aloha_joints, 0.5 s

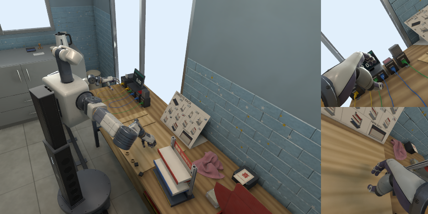R joints 79 99 -119 133 23 -58 99, 338 -435 76, -3 6 -100, 80 -60 -6, 38, tips 15 20 124, 23 73 126, 6 73 125, -10 40 66, -22 39 60. L joints 8 42 -9 112 54 -34 -4, 588 240 192, 53 -31 -79, -73 32 -61, 70, tips 15 -5 125, 24 -89 126, 7 -89 125, -10 -40 66, -22 -39 60. Torso joints 743. Base. Camera -458 -1179 1176, 64 52 -57, 67 -74 6
[0.144, 0.742, -0.161, 1.958, 0.941, -0.587, -0.076, 0.73, 0.015, -0.005, 0.125, 0.024, -0.089, 0.126, 0.007, -0.089, 0.125, -0.010, -0.040, 0.066, -0.022, -0.039, 0.060, 1.380, 1.729, -2.075, 2.321, 0.400, -1.015, 1.726, 0.39, 0.015, 0.020, 0.124, 0.023, 0.073, 0.126, 0.006, 0.073, 0.125, -0.010, 0.040, 0.066, -0.022, 0.039, 0.060, 0.743, 0.000, 0.000, 0.000]

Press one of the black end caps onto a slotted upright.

[0.145, 0.741, -0.161, 1.958, 0.940, -0.588, -0.076, 0.72, 0.015, -0.004, 0.125, 0.024, -0.089, 0.126, 0.007, -0.089, 0.125, -0.010, -0.040, 0.066, -0.021, -0.039, 0.060, 1.329, 2.042, -2.139, 2.419, 0.283, -1.090, 1.926, 0.39, 0.015, 0.020, 0.125, 0.023, 0.073, 0.126, 0.006, 0.074, 0.125, -0.010, 0.040, 0.066, -0.021, 0.039, 0.060, 0.743, 0.000, 0.000, 0.000]
